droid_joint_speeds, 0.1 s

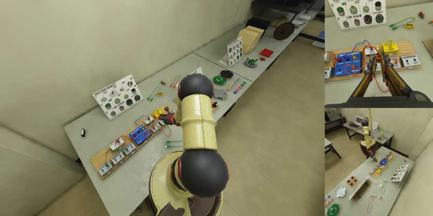R joints 46 -9 76 99 -54 -35 -162, 449 -249 204, 69 -5 -72, -11 -99 -3, 12. Torso joints 360. Base. Camera 28 138 1084, 44 -42 -79, -69 -72 0

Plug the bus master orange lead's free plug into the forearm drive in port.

[0.34, 0.78, 0.29, -0.84, -0.31, -0.60, -0.31, 1.00, 0.000, 0.000, 0.000, 0.00]
